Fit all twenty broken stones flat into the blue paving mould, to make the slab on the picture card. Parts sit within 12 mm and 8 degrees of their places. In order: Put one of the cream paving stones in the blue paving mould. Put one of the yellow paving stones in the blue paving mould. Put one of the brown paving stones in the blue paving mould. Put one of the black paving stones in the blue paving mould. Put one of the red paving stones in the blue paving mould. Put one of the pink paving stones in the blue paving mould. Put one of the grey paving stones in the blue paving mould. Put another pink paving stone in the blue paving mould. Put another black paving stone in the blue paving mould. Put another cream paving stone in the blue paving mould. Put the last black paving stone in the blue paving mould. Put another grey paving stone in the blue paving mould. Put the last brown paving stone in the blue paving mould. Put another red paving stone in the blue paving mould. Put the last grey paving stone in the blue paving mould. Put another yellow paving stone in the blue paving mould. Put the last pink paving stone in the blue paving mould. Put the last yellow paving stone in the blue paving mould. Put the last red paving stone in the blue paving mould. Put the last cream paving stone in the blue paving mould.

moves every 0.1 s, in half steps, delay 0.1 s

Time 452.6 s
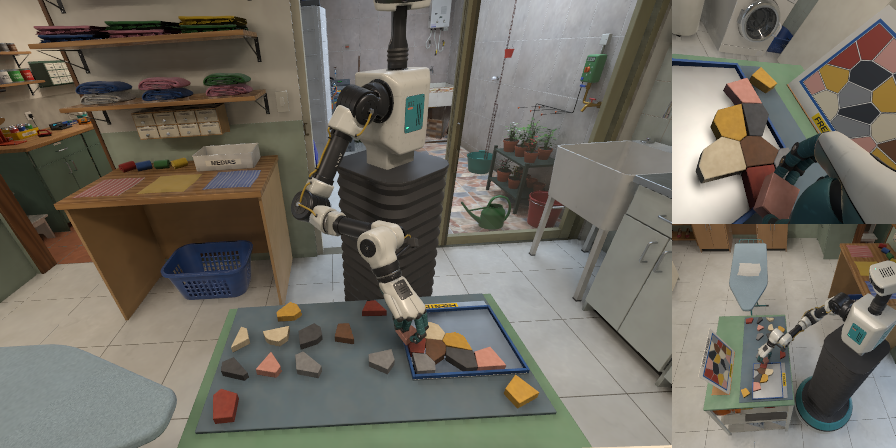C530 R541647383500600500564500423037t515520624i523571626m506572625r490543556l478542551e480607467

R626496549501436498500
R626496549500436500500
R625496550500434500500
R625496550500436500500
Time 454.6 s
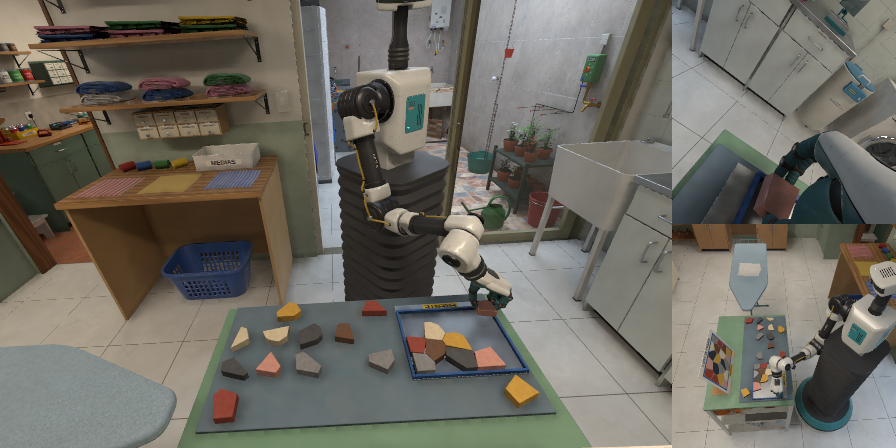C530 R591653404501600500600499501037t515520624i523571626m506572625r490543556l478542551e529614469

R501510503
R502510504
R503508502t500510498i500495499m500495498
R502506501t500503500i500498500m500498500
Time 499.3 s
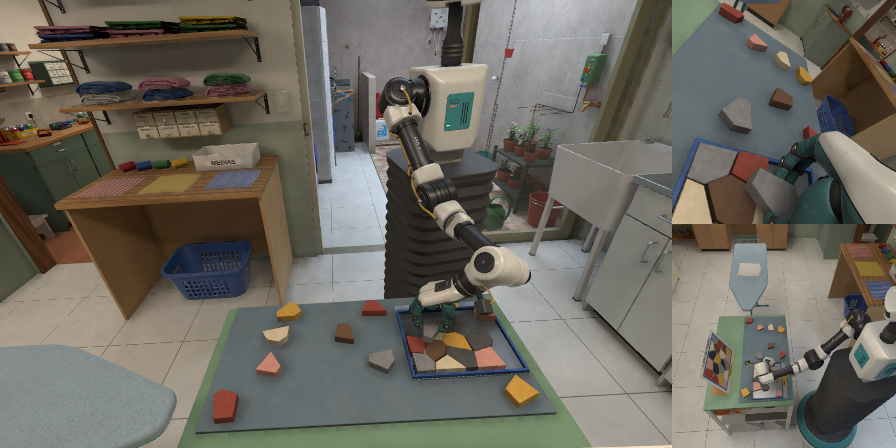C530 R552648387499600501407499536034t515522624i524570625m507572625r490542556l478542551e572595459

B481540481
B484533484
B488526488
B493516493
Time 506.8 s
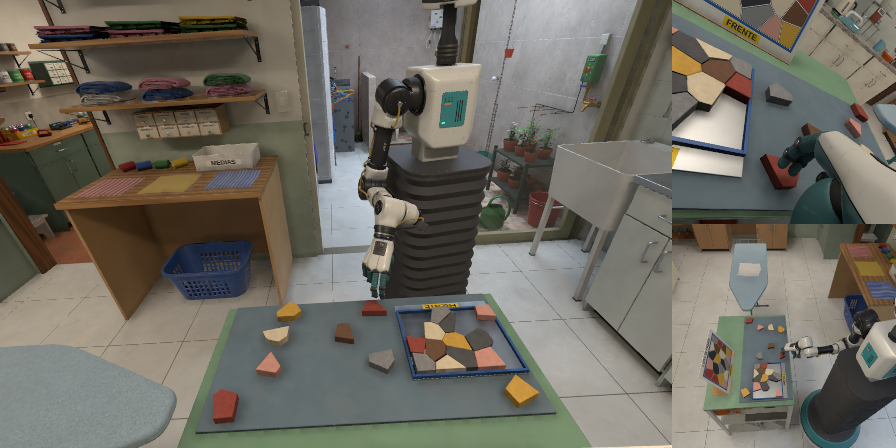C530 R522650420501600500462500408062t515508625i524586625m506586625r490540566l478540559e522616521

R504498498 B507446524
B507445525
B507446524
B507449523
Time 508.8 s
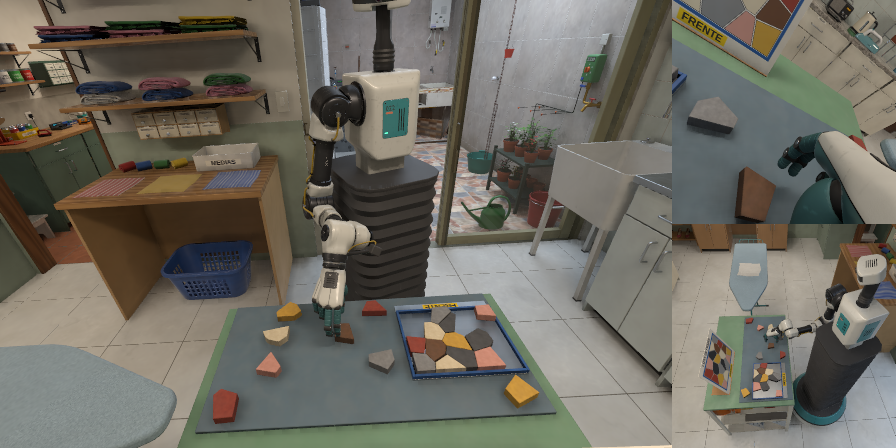C530 R492650392501600500477500403062t515508625i524586625m506586625r490540566l478540559e477616492

R517506496
R528514494501498503500
R524520496
R510520499
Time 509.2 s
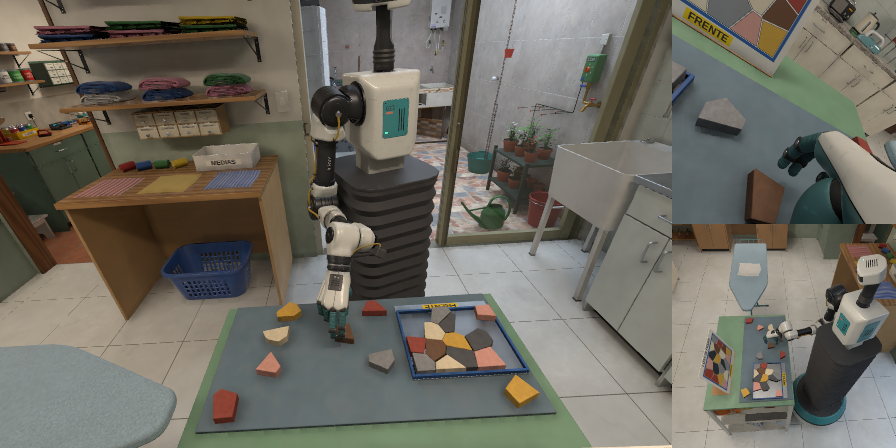C530 R496653391500600500478500403062t515508625i524586625m506586625r490540566l478540559e483617492

R502520501
R502518501
R502514501
R503508499t500506500i500493500m500494500
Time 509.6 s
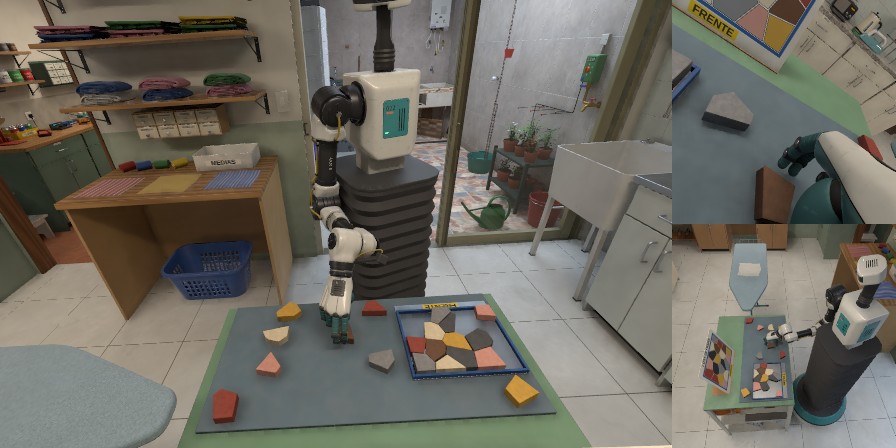C530 R496657391500600500478500403062t515508625i524586625m506586625r490540566l478540559e484617493

R503504499t500512500i500487500m500488500
R503502499i500487500m500488500
Rt500510500i500494500m500490500
R502500501t501501500i499501500m500501500
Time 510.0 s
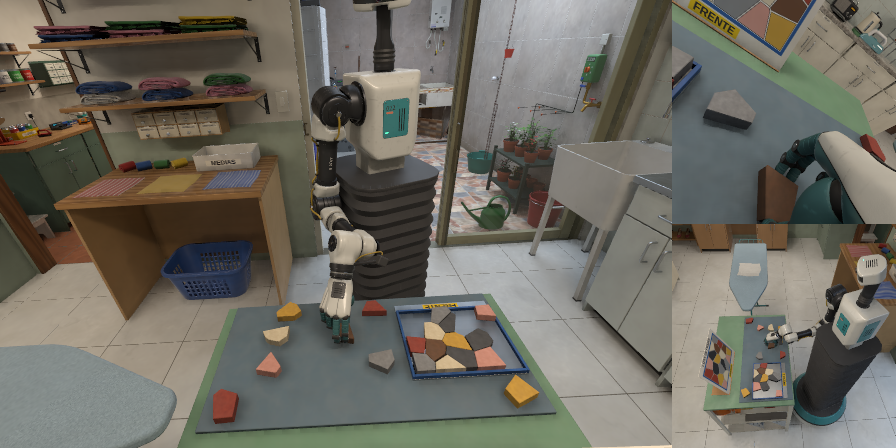C530 R496658391500600500478500403045t515516625i524576625m506576626r490540566l478540559e484617493

Rt501507499i499499500m500500499r500500498l501500498
Rt501511498i499496499m500498498r500500497
Rl501500497
R503488499t501513498i500491499m500492499r500500497
R501470498t501512498r500500497l500500498
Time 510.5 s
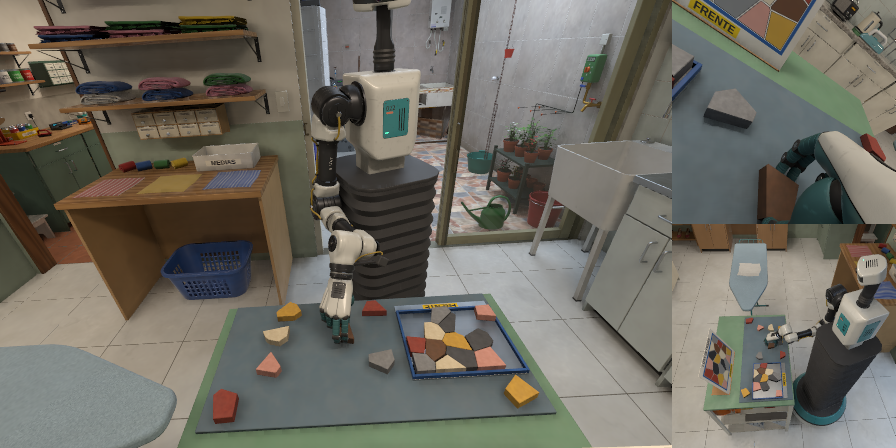C530 R496658392500600500478500403044t515518624i524577625m506577625r490540563l479540556e484617493

R506454499498496499500l500500498
R513444499498488499500r500500497l500500498
R526454500500476500500
R540474497500462500500t501514498i499493499r500501497l500501498
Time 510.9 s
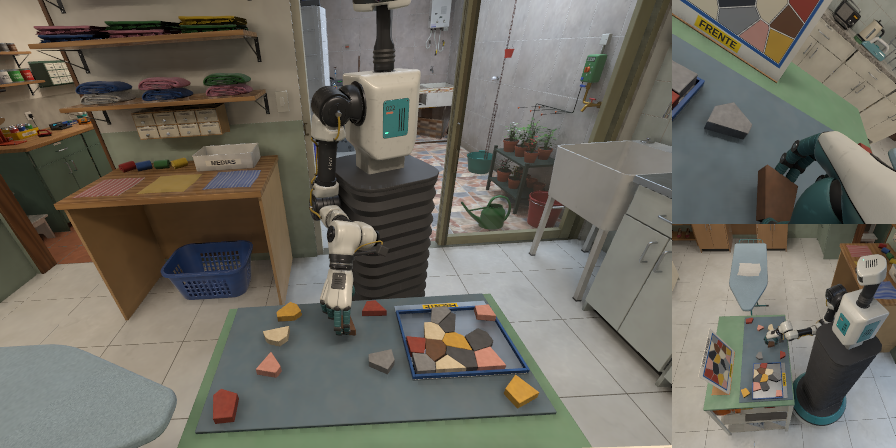C530 R498648391500600500486500401044t515517624i524575625m506576625r490540559l479540554e483617492

R552492498500450500500
R557498497500442500500
R562496497500438500500r499501498l500501498
R564496497500436500500
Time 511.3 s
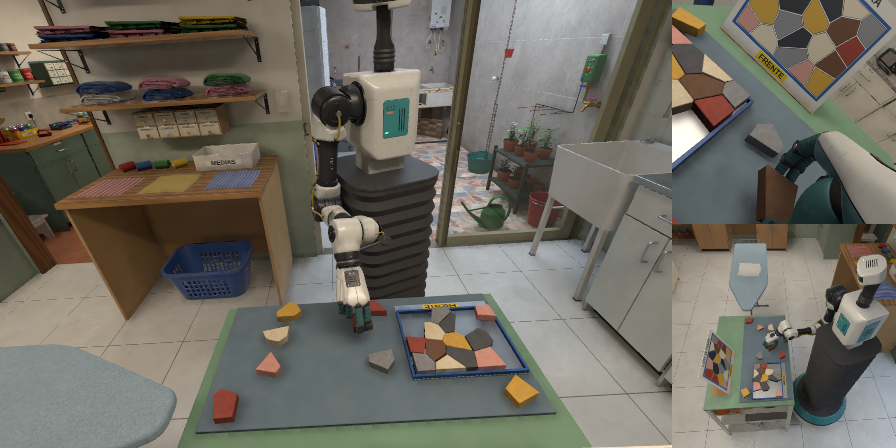C530 R509648391500600500525500403044t515517624i524575625m506576625r490541557l478541552e485617489

R564496497501436498500
R564496497501438498500r500502499
R563496498500438500500
R563498498500436500500
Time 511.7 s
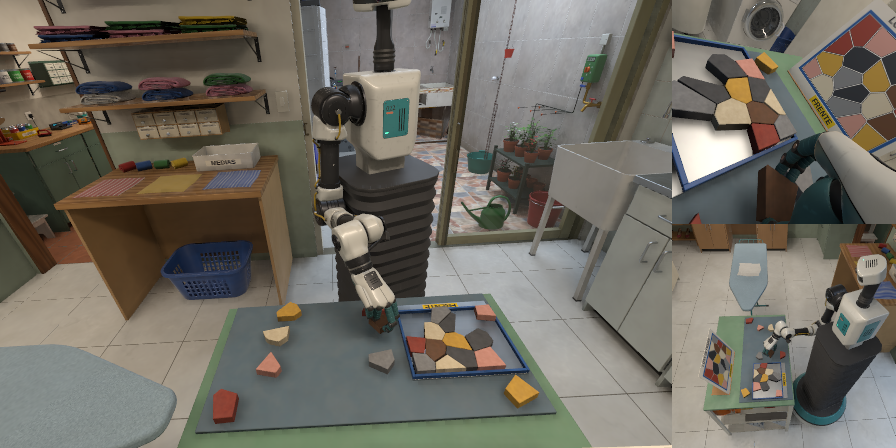C530 R522648390499600500565500424044t515517624i524575625m506576625r490543556l478542551e489617482

R563498498499436497500
R563498495501436498500
R559496498500440500500
R552496498500448500500
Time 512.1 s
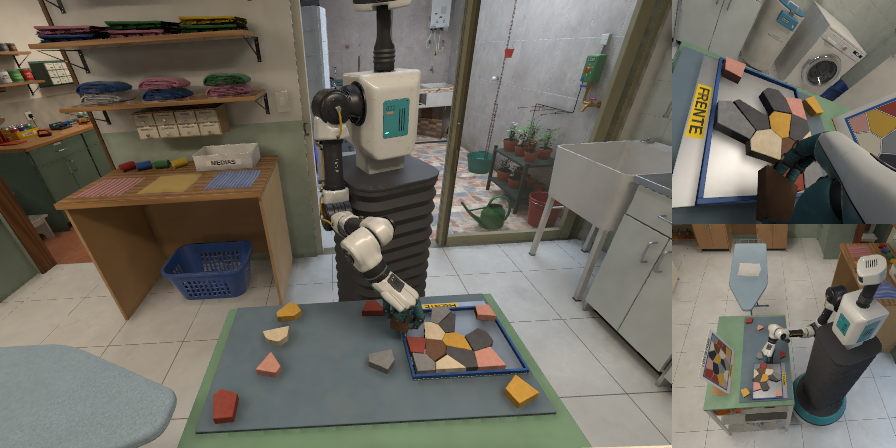C530 R535648389500600500592500461044t515517624i524575625m506576625r490543556l478542551e495616472

R540500500501462498500
R526504500501476498500
R513506502500486500500
hold
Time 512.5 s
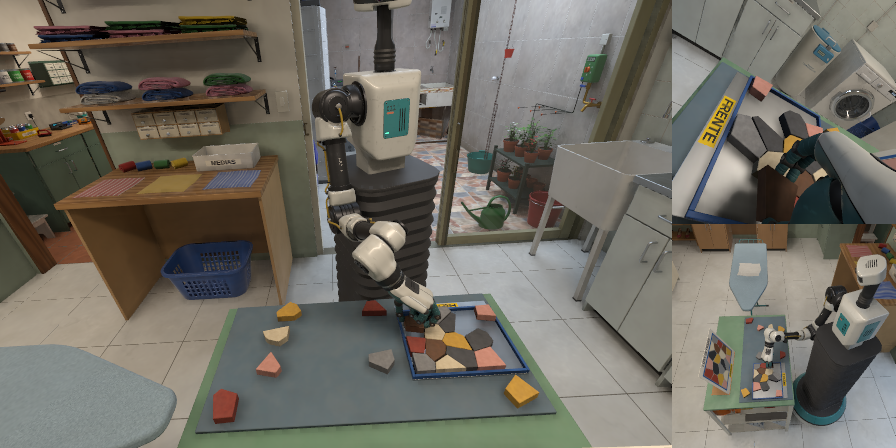C530 R541649389500600500598500480044t515517624i524575625m506576625r490543556l478542551e500615466

hold
hold
hold
R502502501
R502508501
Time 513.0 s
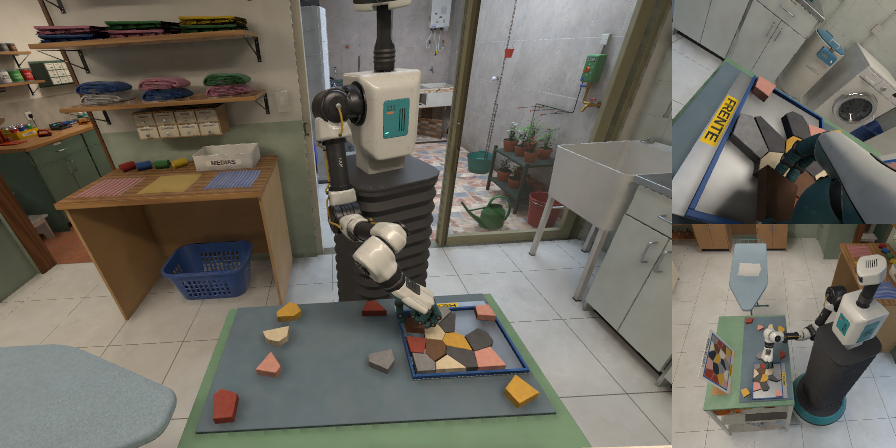C530 R541649389500600500598500481044t515517624i524575625m506576625r490543556l478542551e500615466

R502512501
R503514499
R503512499
R503510499499502497500
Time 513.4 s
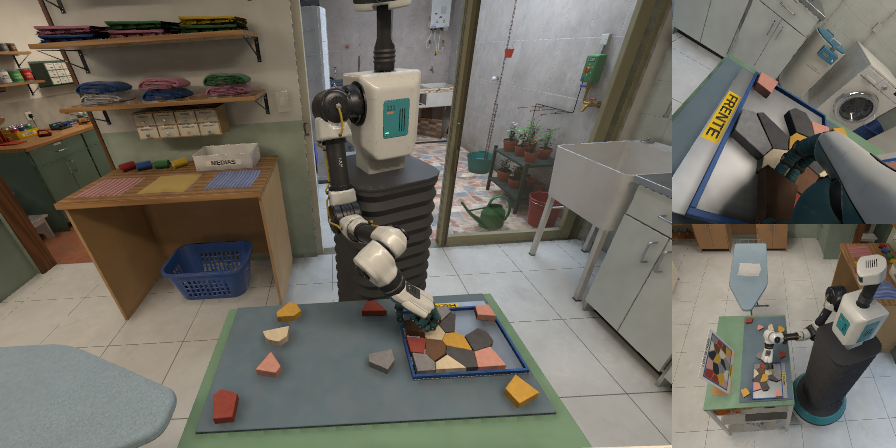C530 R541653389500600500598500481044t515517624i524575625m506576625r490543556l478542551e500615466

R500508500497502486500
R493506503495500475500
R491504503494500472500
R492502505495500478500t501510499i500495500m500496499
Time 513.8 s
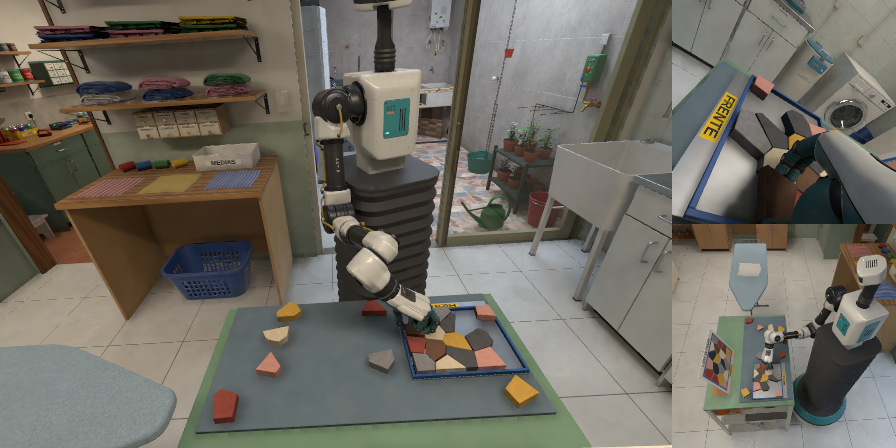C530 R540655388514599497597486480044t515517624i524575625m506576625r490543556l478542551e491615468

R498502503497500486500t500503500i500498500m500498500
R501502503t500499500i500501500m500501500
Rt500497500i500503500m500503500
R502500501t500495500i500505500m500506500
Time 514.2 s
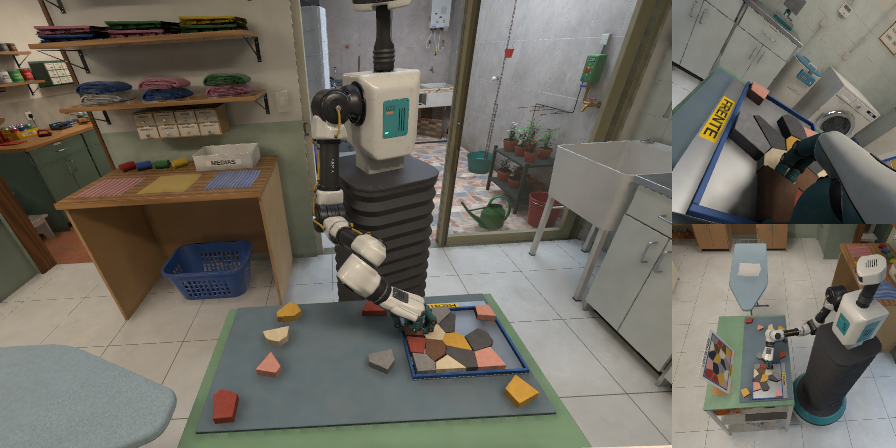C530 R540655389520598496596480481047t515515625i524577626m506577625r490543556l478542551e488615469

Rt500495500i500506500m500506500r500498504l500499504
Rt500494500l500499503
Ri500502500r500498507l501498506
Rr500500504l500499503
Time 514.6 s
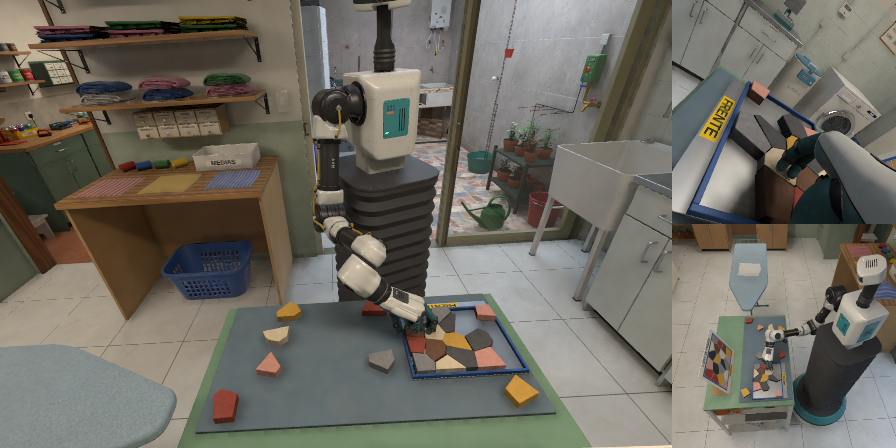C530 R540656389520598496596480481058t515509625i524583626m506583625r490541560l478540555e488615469

Rt500501500r500500504l500500503
R502488501501500503500t500502500r500500502l500500502
R504470501501500510500r500500502
R497458498503502514500t500493500i500508500m500508500r500500502
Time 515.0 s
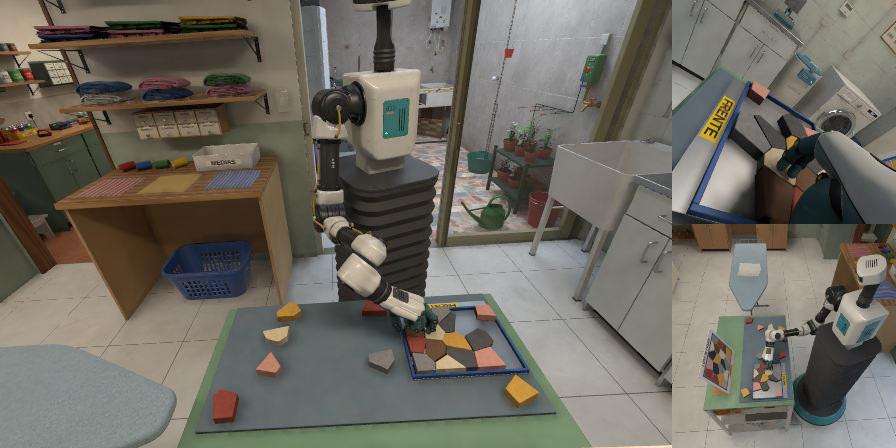C530 R540653389517598496597482481057t515510625i524583626m506583625r490541564l478540558e489615469

R484458492505508515500l501500501
R459470483503516514500r500499501
R432484472503524514500
R409494464504532512500
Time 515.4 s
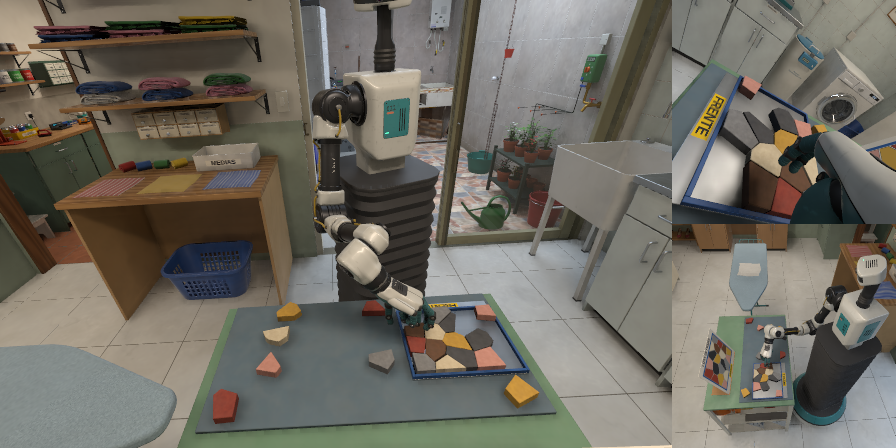C530 R532647385507600498595493470072t515503625i524590626m506590625r490540566l479539559e485615466

R394498457506538513500
R388498456505540510500
R386498455502540504500
R385498454499540502500
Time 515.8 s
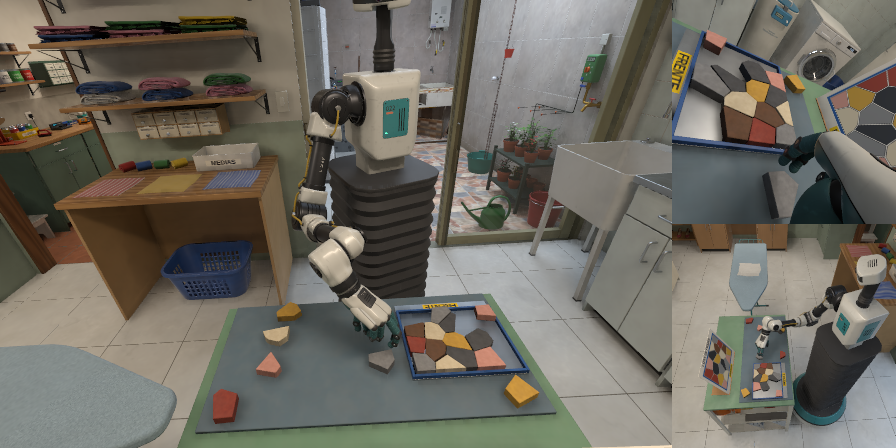C530 R508648376501600500583500445073t515503625i524590626m506591625r490540566l479540559e466609463

R386498455499540502500
R385498456500542500500
R384496455500542500500
R384498455499540502500
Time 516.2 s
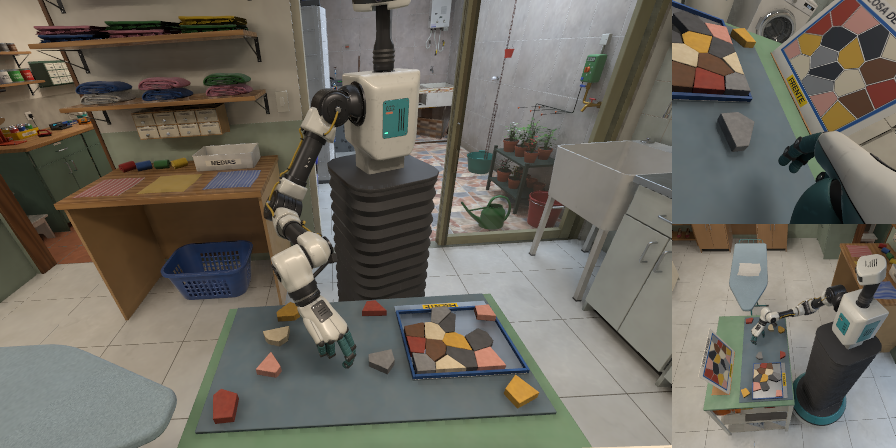C530 R484648366501600501564500423073t515503625i524590626m506591625r490540566l479540559e450600461

R385496454499540502500
R386498455499540502500
R385496454499540502500
R385498454499542502500
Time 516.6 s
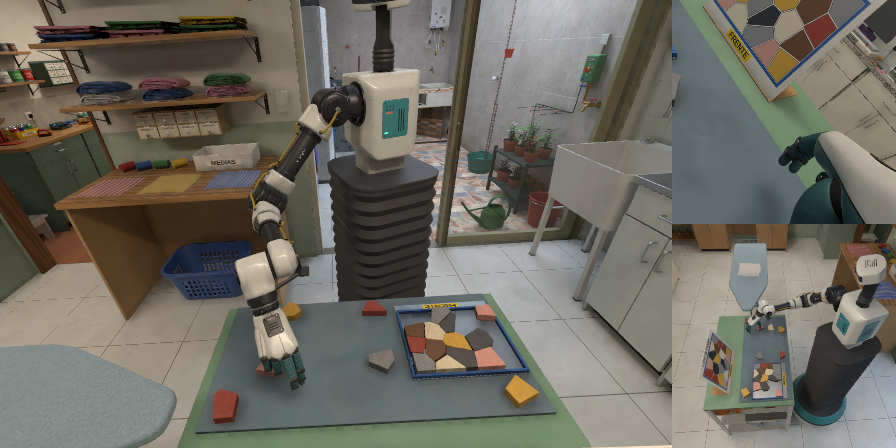C530 R460648356501600500539500408073t515503625i524590626m506591625r490540566l479540559e442592457

R384498455499542502500
R393502459499538502500
R407508463499532502500
R432512472499526502500
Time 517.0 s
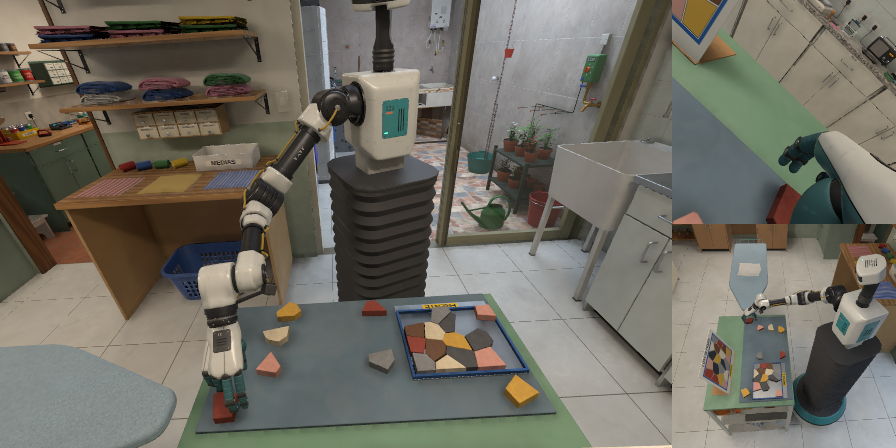C530 R437649347501600500513500401073t515503625i524590626m506591625r490540566l479540559e443588450

R459512483499516502500
R481508492501508503500
R496502499
hold
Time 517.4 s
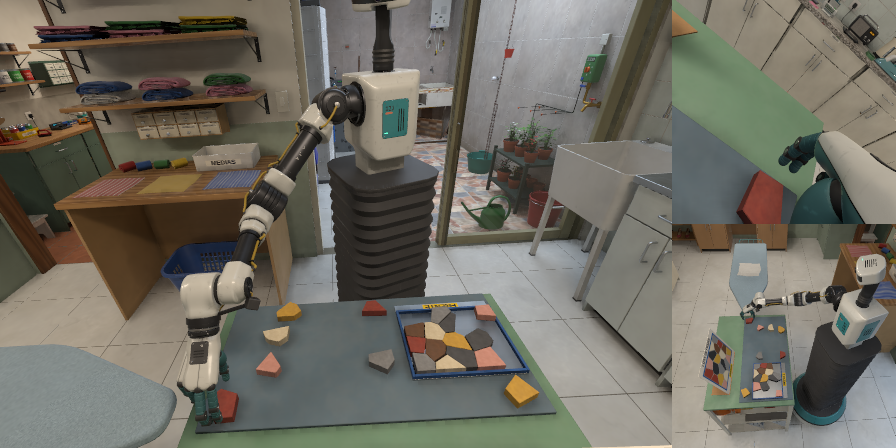C530 R430651344500600500505500400073t515503625i524590626m506591625r490540566l479540559e446588446

hold
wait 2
R504496505
hold
hold
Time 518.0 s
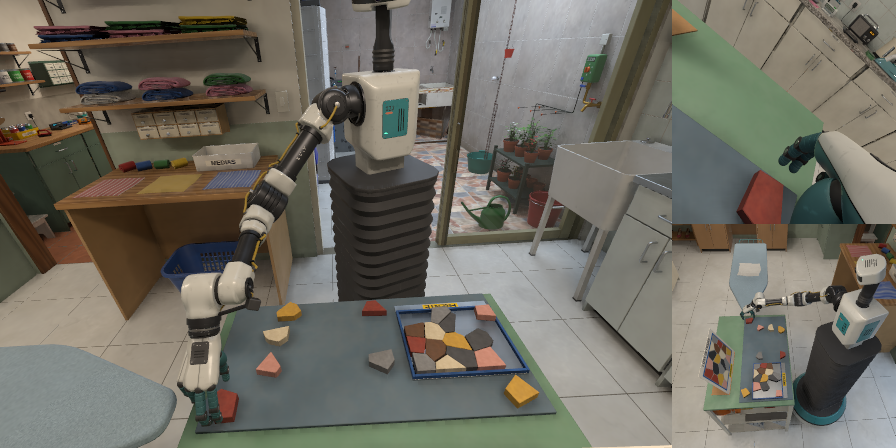C530 R431651345500600500505500400073t515503625i524590626m506591625r490540566l479540559e446588446

hold
R501506503498502499500
R501516503
R502522504
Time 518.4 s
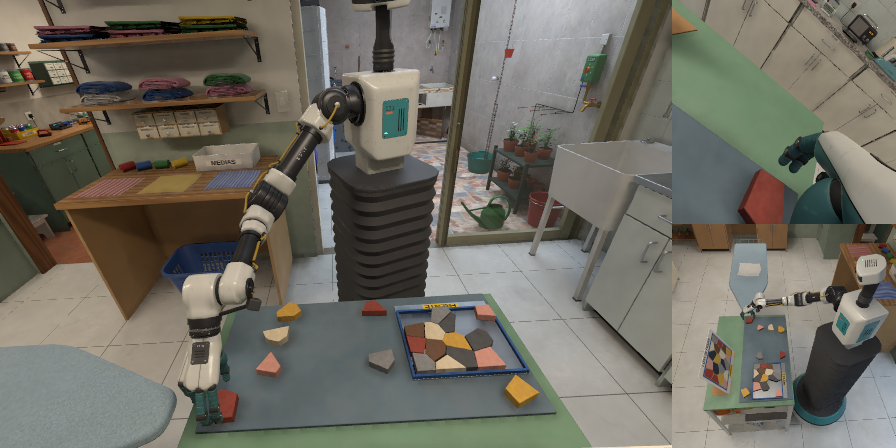C530 R431653345501600500504500400073t515503625i524590626m506591625r490540566l479540559e447589446

R503520502
R503516502
R503510502t500505500i500495500m500494500
R501504503t500511500i500489500m500488500
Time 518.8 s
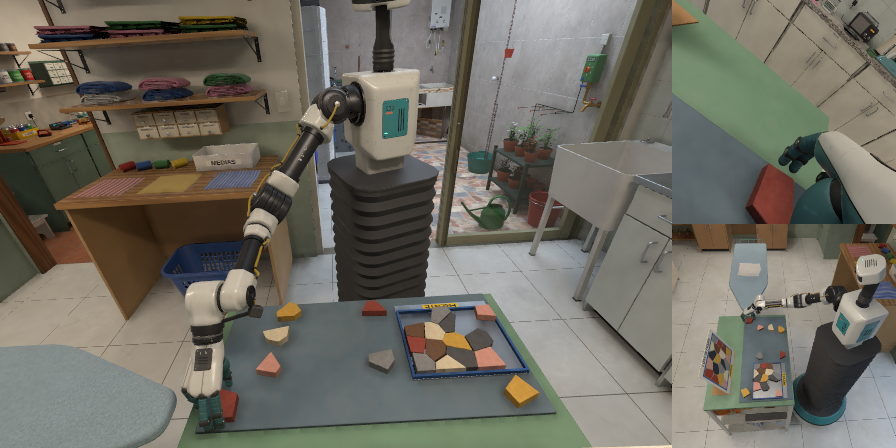C530 R431657345501600499504499400071t515503625i524589626m506590625r490540566l479540559e449590445

R501502503t500511500i500489500m500488500
Rt500511500i500490500m500495500
Rt501500500i499500500m500499500
Rt500505499i499499499m500497499r500500499
Rt501510499i499497499m500494498r500500497l500500497
Rt500513499i500494499m500493498
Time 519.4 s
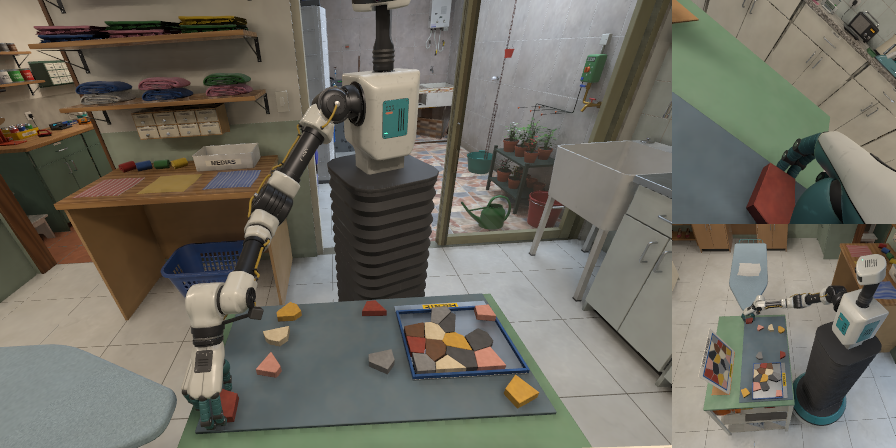C530 R431658345500600499504499400056t515511624i523581625m506581625r490540565l479540558e450590444

R502486504r500500497
R502468504t500514499i500493500m500492499r500500497l501501498
R508450505l501501498
R521442509r500500497l501501498
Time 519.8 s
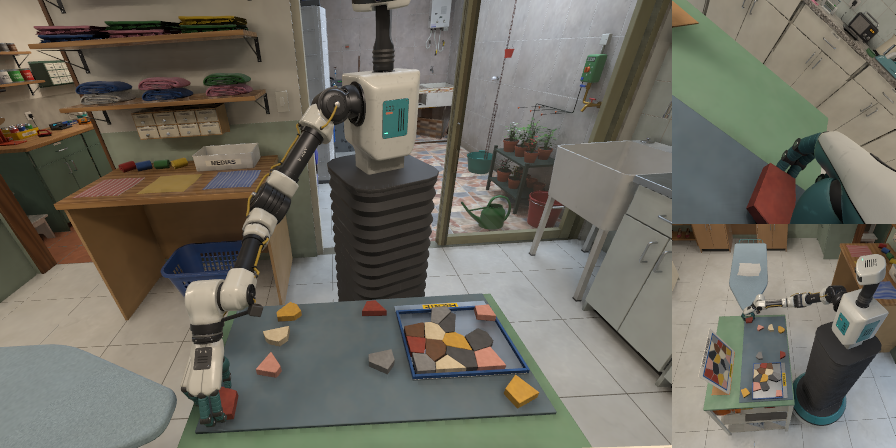C530 R431653345500600499504499400054t515511624i524580625m507581625r490540561l479540555e447589447

R545454515500502500500r500500497l500500498
R570472521
R593490530503502499500r500501498l500500498
R607496534
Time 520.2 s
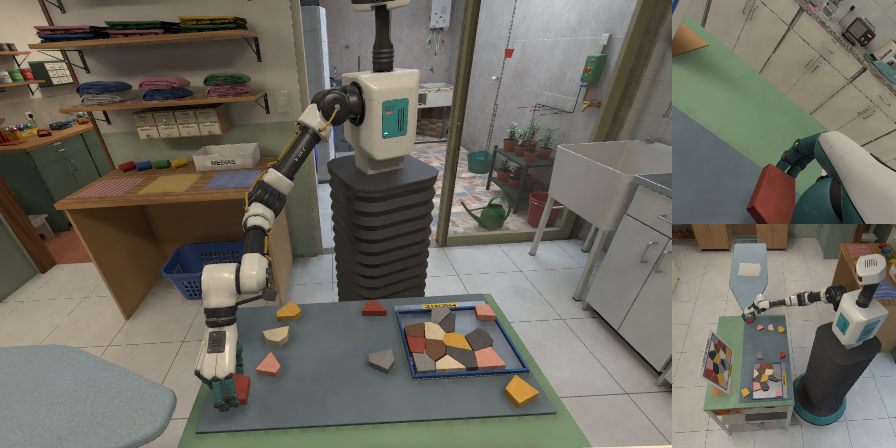C530 R444648349500600500503500400054t515511624i524580625m507581625r490540558l479540553e444592454

R613496535500502500500
R615496537r500501499l500501499
R613496535500502500500
R613496535
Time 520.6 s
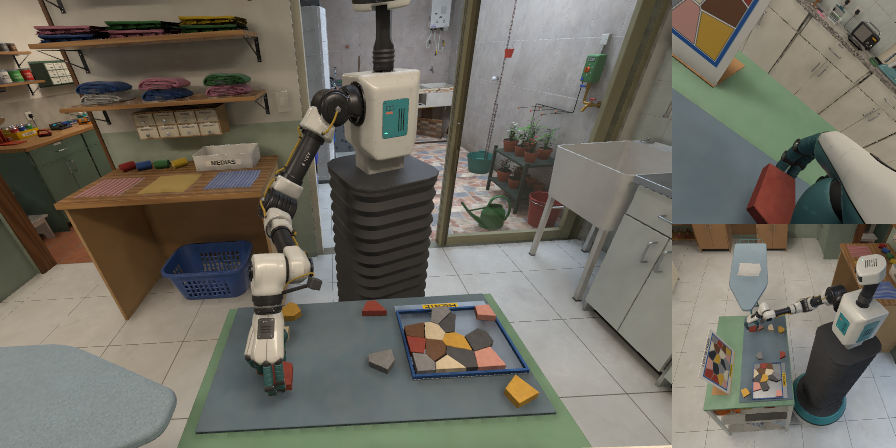C530 R467647356500600500501500400054t515511624i524580625m507581625r490541557l478541551e453602460

R613496535500502500500t501514499r499501499
R613496535500502500500
R607496534
R596496529501502498500
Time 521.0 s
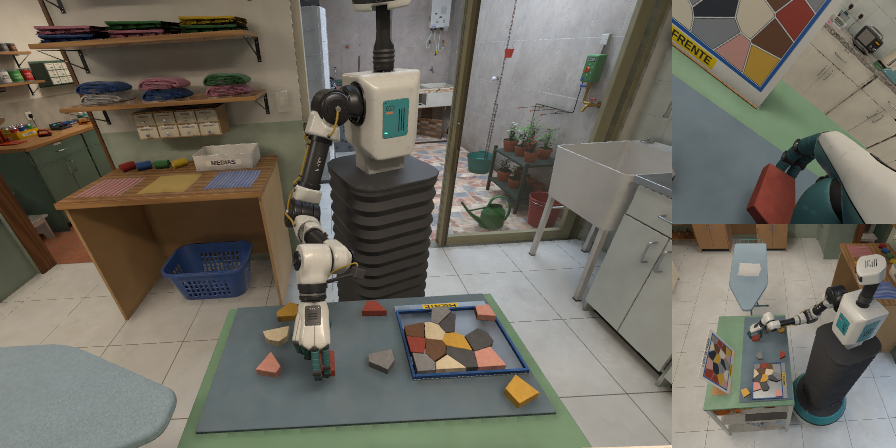C530 R490647363500600499500499400054t515511624i524580625m507581625r490542556l478542551e472612465

R571498523
R545502515
R523504508
hold
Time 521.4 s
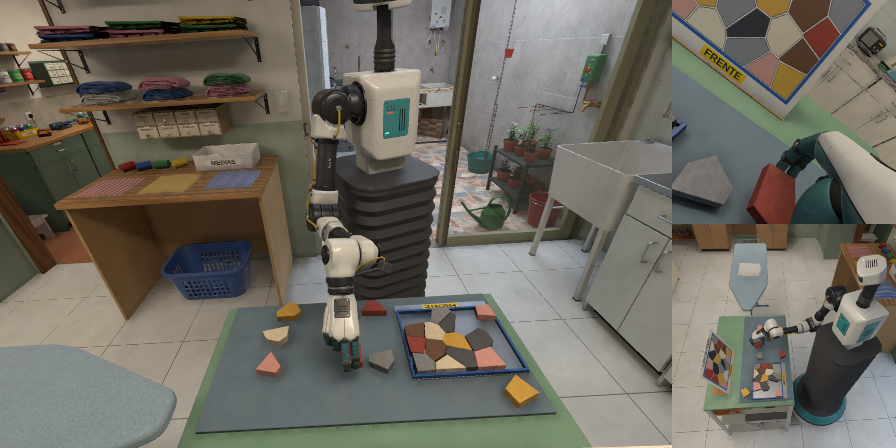C530 R500648367500600500499500400054t515511624i524580626m507581625r490542556l478542551e483615468

hold
hold
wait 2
R500496500
hold
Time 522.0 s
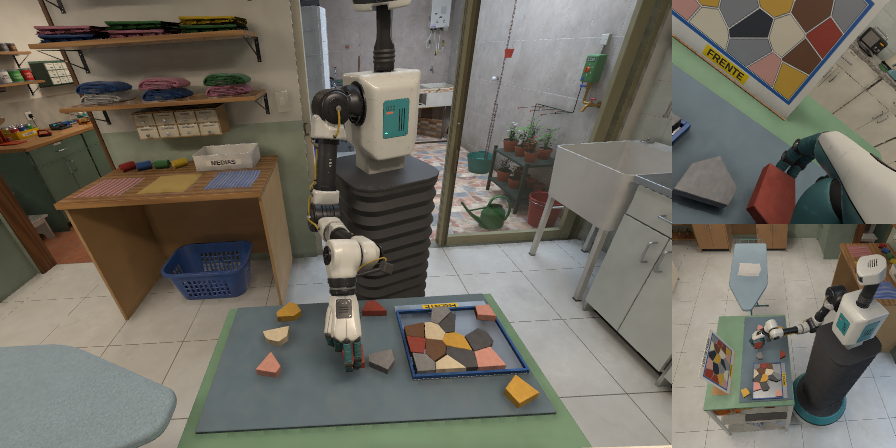C530 R500648367501600500499500400054t515511624i524580626m507581625r490542556l478542551e483615468

hold
hold
B501502500
B503509500
B507519500
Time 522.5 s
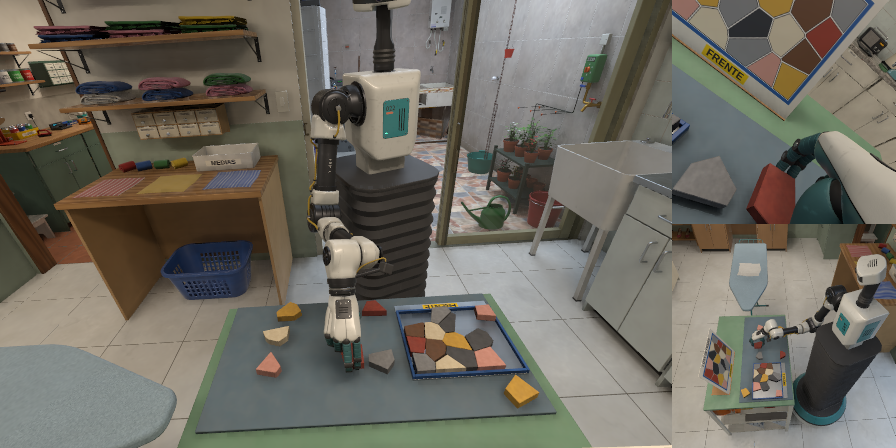C530 R501648367501600500499500400054t515511624i524580626m507581625r490542556l478542551e485615468

B511530500
B515540501
R510496499501500503500 B518547501
R506498499 B520553501
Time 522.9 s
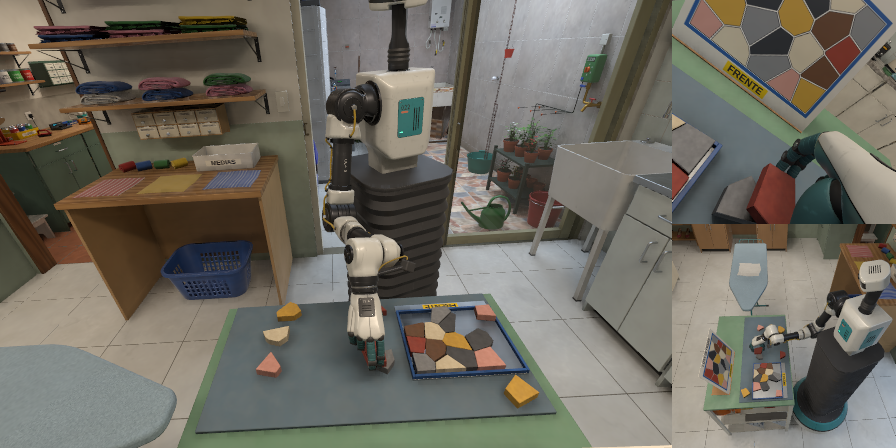C530 R519648367500600500499500400054t515511624i524580626m507581625r490542556l478542551e503615468

B522559501
B522562501
B523563500
B523564500
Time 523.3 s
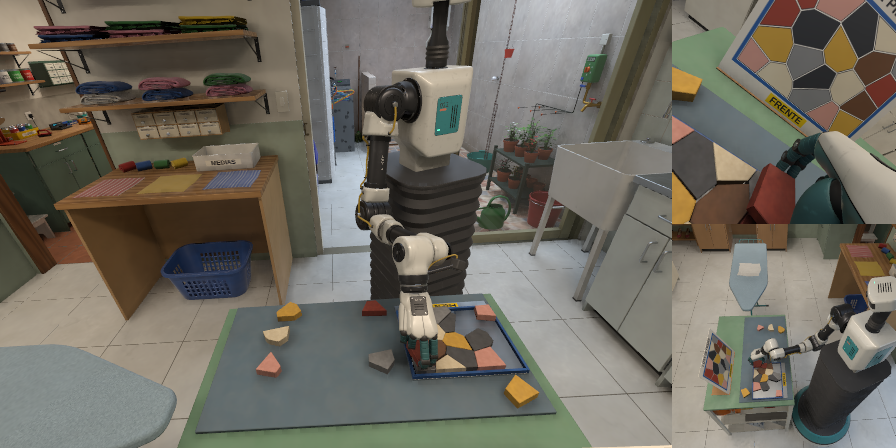C530 R547648367500600500500500400054t515511624i524580626m507581625r490542556l478542551e530615468

B523562501
B521558501
B520554501
B517546501
